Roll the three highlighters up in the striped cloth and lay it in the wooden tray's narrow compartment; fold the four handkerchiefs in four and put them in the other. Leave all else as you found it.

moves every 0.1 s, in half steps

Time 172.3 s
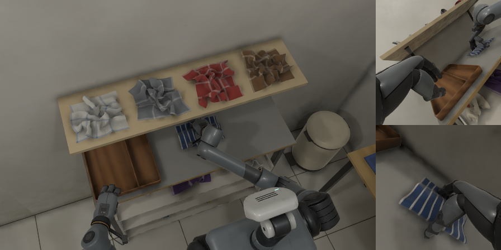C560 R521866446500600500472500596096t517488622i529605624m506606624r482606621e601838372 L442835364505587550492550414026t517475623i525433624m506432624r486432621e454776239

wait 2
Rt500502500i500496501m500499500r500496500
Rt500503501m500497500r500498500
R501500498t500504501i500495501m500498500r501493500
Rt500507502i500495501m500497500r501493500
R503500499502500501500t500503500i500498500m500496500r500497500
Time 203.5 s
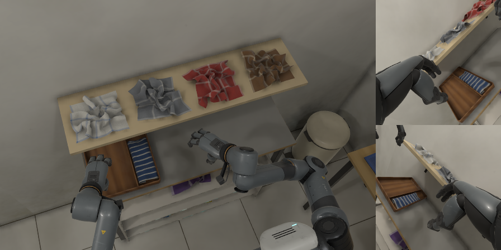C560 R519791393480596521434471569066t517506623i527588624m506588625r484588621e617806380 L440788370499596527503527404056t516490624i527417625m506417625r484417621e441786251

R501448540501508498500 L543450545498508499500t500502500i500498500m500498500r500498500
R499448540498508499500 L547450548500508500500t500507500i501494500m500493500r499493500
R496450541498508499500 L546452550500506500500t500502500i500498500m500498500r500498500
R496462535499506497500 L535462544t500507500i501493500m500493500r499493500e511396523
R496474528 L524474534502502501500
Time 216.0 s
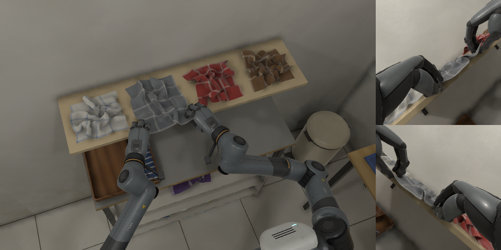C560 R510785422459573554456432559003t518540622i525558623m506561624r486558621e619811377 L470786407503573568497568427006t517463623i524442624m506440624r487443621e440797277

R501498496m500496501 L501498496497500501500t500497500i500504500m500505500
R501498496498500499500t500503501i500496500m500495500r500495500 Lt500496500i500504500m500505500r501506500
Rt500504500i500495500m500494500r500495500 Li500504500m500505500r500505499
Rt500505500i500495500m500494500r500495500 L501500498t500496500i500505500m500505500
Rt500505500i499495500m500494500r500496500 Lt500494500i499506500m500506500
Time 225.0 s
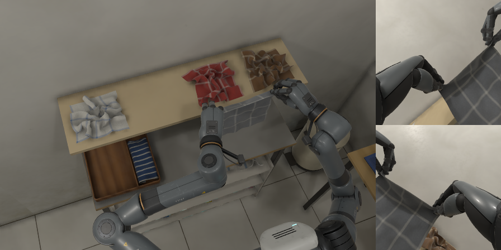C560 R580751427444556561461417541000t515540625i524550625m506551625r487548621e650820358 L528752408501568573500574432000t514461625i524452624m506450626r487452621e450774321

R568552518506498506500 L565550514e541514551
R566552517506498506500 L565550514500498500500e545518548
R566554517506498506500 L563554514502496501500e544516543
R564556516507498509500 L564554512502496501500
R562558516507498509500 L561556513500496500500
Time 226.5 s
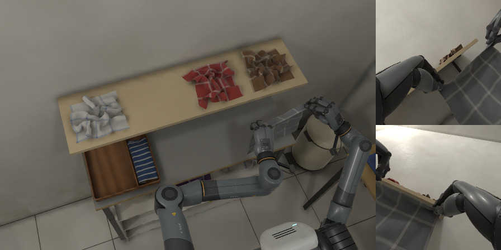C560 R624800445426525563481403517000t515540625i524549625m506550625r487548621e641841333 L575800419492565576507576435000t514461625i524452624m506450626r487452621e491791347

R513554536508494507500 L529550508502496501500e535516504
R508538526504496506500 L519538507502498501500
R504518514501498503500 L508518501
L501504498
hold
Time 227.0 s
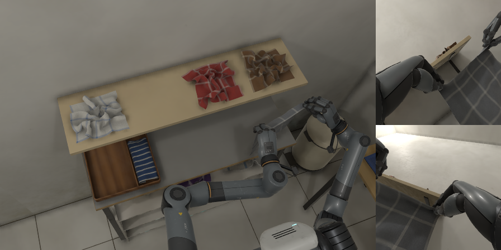C560 R626807450424521561484402513000t515540625i524549624m506550625r487548621e638840339 L579807420491564576507577437000t514461625i524452624m506450626r487452621e497794347

hold
L500500500
hold
L500500500500498500500
hold
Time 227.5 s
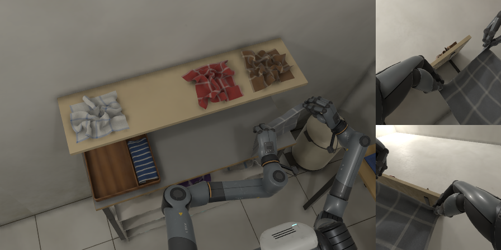C560 R626807450424521561484402513000t515540625i524549624m506550625r487548621e638840339 L579807420490564576508577437000t514461625i524452624m506450626r487452621e497795347

hold
hold
hold
hold
hold
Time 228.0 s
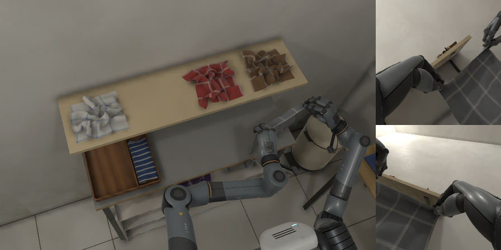C560 R626807450424521561484402513000t515540625i524549624m506550625r487548621e638840339 L579807420490564576508577437000t514461625i524452624m506450626r487452621e497795347

hold
hold
hold
hold
hold
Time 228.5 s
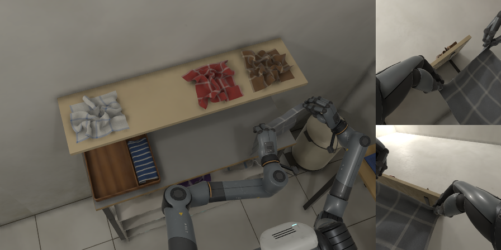C560 R626807450424521561484402513000t515540625i524549624m506550625r487548621e638840339 L579807420490564576508577437000t514461625i524451624m506450626r487452621e497795347

hold
hold
hold
hold
hold
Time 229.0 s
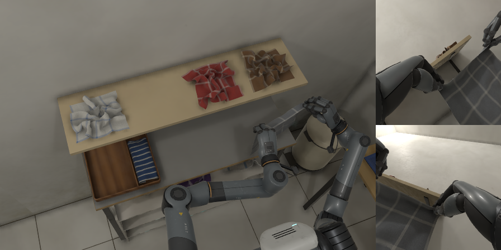C560 R626807450424521561484402513000t515540625i524549624m506550625r487548621e638840339 L579807420490564576508577437000t514461625i524451624m506450626r487452621e497795347

hold
hold
hold
hold
R492504512502498501500 L498504499500498500500
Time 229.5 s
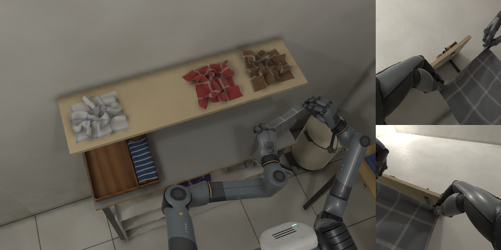C560 R626807450424521561484402513000t515540625i524549624m506550625r487548621e638840339 L579807420490564576508577437000t514461625i524451624m506450626r487452621e497795347

R482508526501496503500 L500508500498496499500
R471512541501494503500 L500512500498494499500
R460516547501492503500 L500512500500492500500
R453514549502490501500 L500512500500492500500
R450510546502490501500 L500510500500492500500
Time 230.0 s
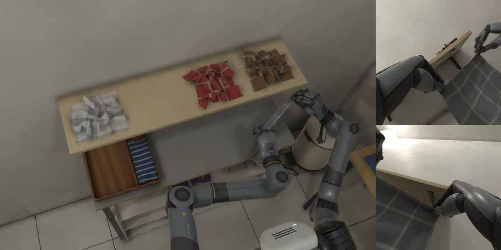C560 R616810461419518555485402510000t515540625i524549624m506550625r487548621e634836350 L579811420485565575512576437000t514461625i524451624m506450626r487452621e501797347

R447506541502492501500 L500508500500492500500
R442504539500492500500 L501504498500492500500
R439502534500492500500 L497502497500492500500
R439502529500492500500 L494500498500492500500
R436502526500492500500 L495500496500494500500
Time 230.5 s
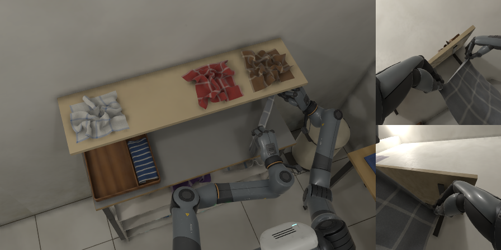C560 R599811471414517548485401508000t515540625i524549624m506550625r487548621e628829362 L578812420480565574517576438000t515461625i524451624m506450626r487452621e504798347

R435500522500494500500 L493500495500494500500
R433500515500494500500 L491500495500494500500
R433500510501494498500 L493500495500494500500
R432500508501494498500 L493500495500494500500
R430498505500494500500 L491500495500494500500
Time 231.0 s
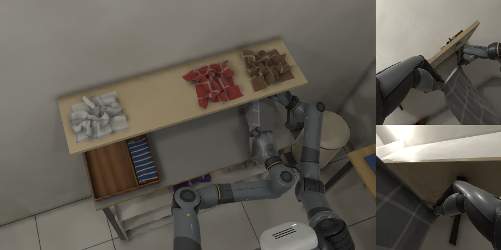C560 R581811474411517542484402507000t515540625i524549624m506550625r487548621e620825367 L576812419475564572521576439000t515461625i524450625m506450626r487452621e505799347

R432498501 L491500495500494500500
R431500497500496500500 L491500495500494500500
R432500495500496500500e478500501 L490498492500494500500
R432500493500496500500 L490498492500494500500
R433500487499496497500 L484502490498494499500
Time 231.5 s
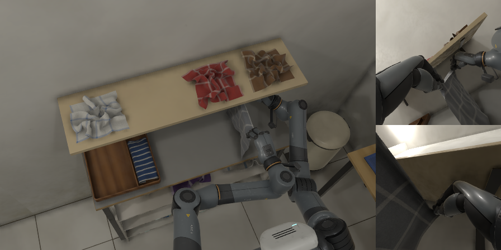C560 R562812472409518538483402507000t515540625i524548624m506550625r487548621e613825368 L572812419471564571525576441000t515460625i524450625m506450626r487452621e505800346

R433504485499496497500 L479504488498496499500e485500499
R435512481496496492500 L471512486498496499500e478504496
R436518482495498485500 L466520484496494499500e473510493
R439522481495498483500e500514487 L460526482494494498500e468514489
R439526481495500485500e507512487 L456528480494494498500e464516487
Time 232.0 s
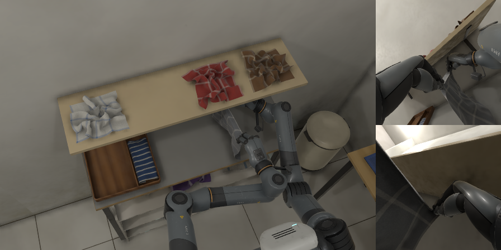C560 R545817467410529534473404510000t515540625i524548624m506550625r487548621e609828365 L562817415468567567529574440000t515460625i524450625m506450626r487452621e499802345

R443532482493500485500 L454534481494494498500e461518484
R443532482495500485500e500510489 L452536481497496497500e462518482
R445536481495502483500e507508492 L450540480497496497500e458520481
R449540482493502483500e503506492 L450540480496494499500e461518480
R451538483495500485500e492506493 L450542478496496499500e461516478
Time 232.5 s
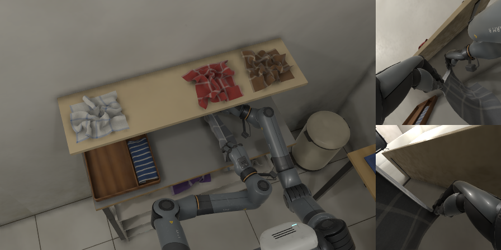C560 R530827462416544532459410515000t515540625i524549624m506550625r487548621e610830362 L548828410466570563534572439000t515459624i524450625m506449626r487452621e488806340

R449540482495500485500e487506493 L448540479496496499500
R447538483495502485500e492502497 L445540481496494499500
R445536483495502485500m500492496e501496503 L446538479494494498500
R445534481495500485500e498494506 L446536479494496498500
R445532481496500488500 L443534480496496499500
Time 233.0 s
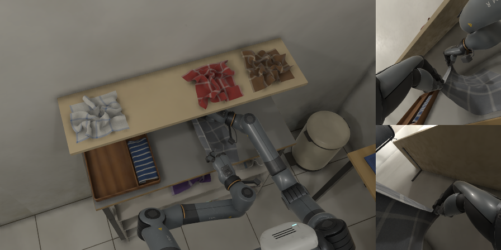C560 R516838457423557529447418520000t514540625i524549624m506551625r487548621e608830362 L534838405464573559537569438000t515459624i524450625m506449626r487452621e477810333

R441530481496500488500 L442532479497496497500
R440528479496500488500e485490507 L442532479497494497500
R440528479496502488500e491486514 L442530479496494499500
R443528480496502488500e483486511 L442528477496496499500
R442526479496500488500e480482514 L442526479497496497500
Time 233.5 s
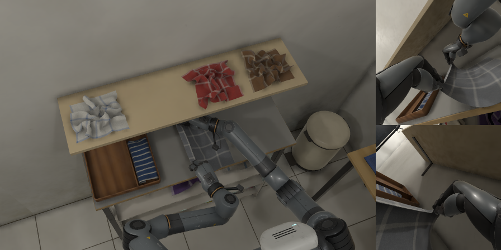C560 R500846451430566526438425524000t514541625i524549624m506551626r487548621e603827364 L517847399464575555541566437000t515459624i524450625m506449626r487452621e465811323

R440524479498500489500e478480515 L442526479495496496500
R450520485499500491500 L451520483496496499500
R466512488498500495500 L467514486
R483506494 L484508492498498499500
hold
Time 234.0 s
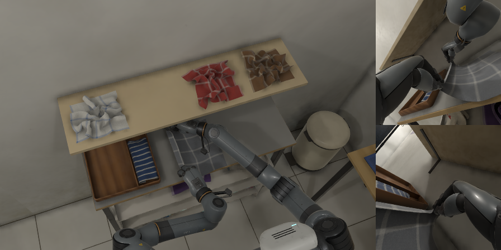C560 R490850448434571525434429525000t514541625i524549624m506551626r487548621e597823366 L508851396464577552544564437000t515459624i524450625m506449626r487452621e458810316

L502498501500500500500
hold
L500500500
R502498501 L500500500
R509494503501500498500 L510494501
R519492507 L521490505e511498517
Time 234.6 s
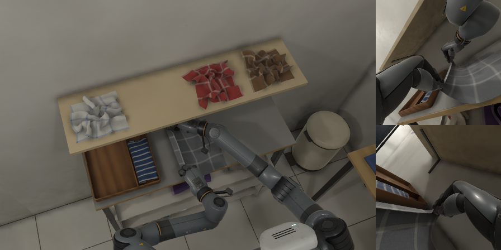C560 R491849448434571525433430525000t514541625i524549624m506551626r487548621e598823367 L509850396464577553544564437000t515459624i524450625m506449626r487452621e458810316

R531488513499498497500 L532486511498500499500e519498526
R541486517499498497500 L541486515
R545486518498496495500 L547488517496502499500
R546492519498496495500 L548490519
R546496520498496495500 L548494519497500497500
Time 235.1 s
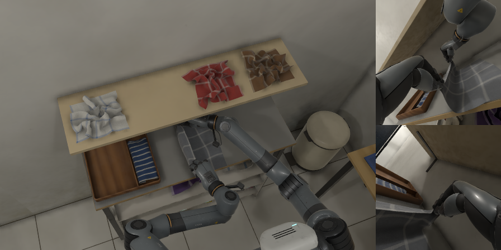C560 R503847452436574522430433524000t514541625i524549624m506551626r487548621e605822369 L521847401465578551544562435000t515459624i524450625m506449626r487452621e466811324

R546502520498496493500 L546500519497500497500e537508526
R545504522498496493500 L545504518497500497500e537504526
R544510520498496493500 L545510518497500497500e539506522
R542514519498496493500 L544512520497500497500
R541514521497496490500 L544514520495500496500
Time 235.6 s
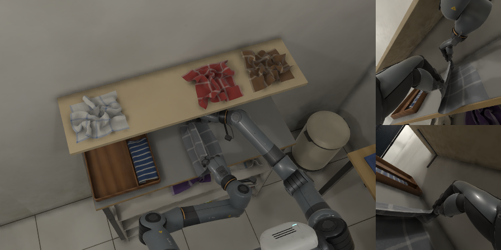C560 R515849458441578518425438522000t514541625i524549624m506551626r487548621e609819372 L533850406467581548546558433000t515459624i524450625m506449626r487452621e478814330

R541518523498496489500 L542518519493502495500
R539520520498496489500 L540520518493502495500
R536524517496496488500 L538524518493500495500
R536528519496496488500 L536526517492500493500e538506513
R534532518496496486500 L533532516492500493500e533504509
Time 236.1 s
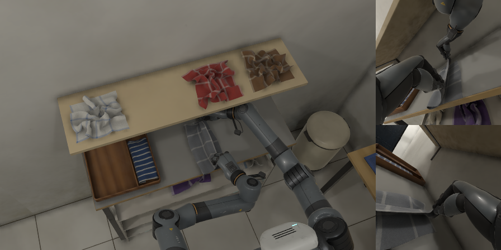C560 R526856463449585513418447521000t514541625i524549624m506551626r487548621e609814375 L544857411471586542548551429000t515459624i524450625m506449626r487452621e489816334

R528534516496494486500 L531532515492500493500
R521528512498496487500 L524528511492500493500
R513520507499498491500 L514520507493502495500
R508512503 L508510503
R501502503501500498500
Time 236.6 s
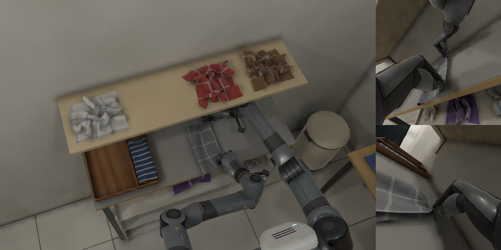C560 R531862465455589510413454519000t514541625i524549624m506551626r487548621e603807379 L549863414474589538550546426000t515459624i524450625m506449626r487452621e495818334

R500500500
hold
hold
L500500500t505477491
R500502500t504519493i499492496m500494496 Lt504482493i499510496m500506496r500499500
R502502501498500499500t503506497i500501499m500501498r499506500 L502500501499498497500t503495497i500500499m500499498r499494501
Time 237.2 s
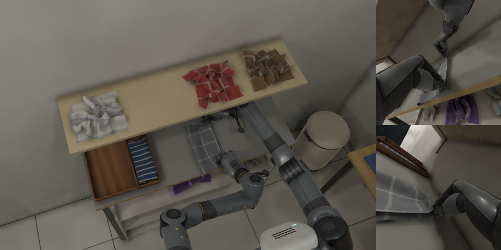C560 R531862465456589510413455519000t514541624i524549624m506551626r487548621e603807379 L549863414474589538550546426000t515459624i524450625m506449626r487452620e495818334

Rt503502499i500502500m500500499r500503500 L504500499t502498499i500499500m500500499r500496500
R502500501501500498500t503496499i501509500m500505499r499508500 Lt502504499i501490501m500494499r499492500
R504500501501500498500t504501499i501507500m500501499r500502500 L503500499498500499500t503499499i501492501m500498499r500498500
R506500502t504496499i501512498m500506499r499506500 L504500499t503505499i501490498m500492500r499493500
R506498502499500497500t502498499i500505499m500502500r500502500 L505498498498500499500t501502500i500497498m500498500r500498500
